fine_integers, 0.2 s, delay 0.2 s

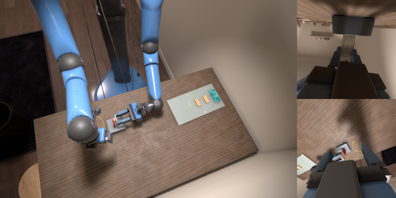R 637 -16 237, 0 0 -100, 0 -100 0, 94. L 510 44 91, 32 -94 -12, 94 31 12, 35. Base. Camera 745 151 951, -37 7 -92, 4 100 6
63749,-1569,23655,31412,-1,-5,9400,51006,4434,9134,11086,13764,-8302,3501,0,0,0

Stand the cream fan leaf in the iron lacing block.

63753,-1583,23641,31414,-1,-3,9400,51715,3911,8273,11302,15036,-8745,2504,11,-1,-1
